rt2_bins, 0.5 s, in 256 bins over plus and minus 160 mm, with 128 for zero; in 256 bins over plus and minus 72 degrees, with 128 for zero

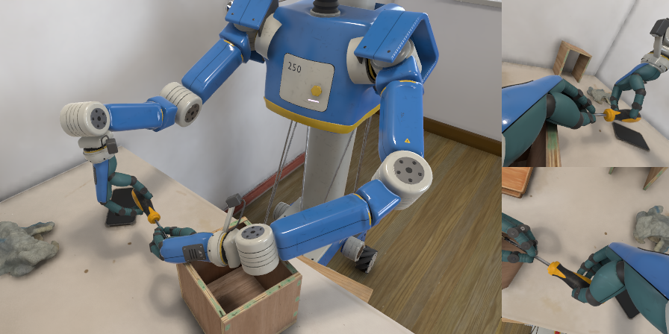R 641 -109 864, -57 46 -68, 67 -23 -71, 24, tips 15 25 124, 24 63 126, 6 65 124. L 670 1 860, -28 -88 -38, -95 31 -2, 0, tips 15 -40 125, 24 -53 125, 7 -52 124. Base. Camera 1004 483 1443, -64 -49 -59, -61 79 0

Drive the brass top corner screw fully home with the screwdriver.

0 129 127 127 103 61 140 133 126 102 132 130 150 131 128 146 131 128 128 128 128 128 128 255 128 126 128 128 129 128 128 129 128 128 128 128
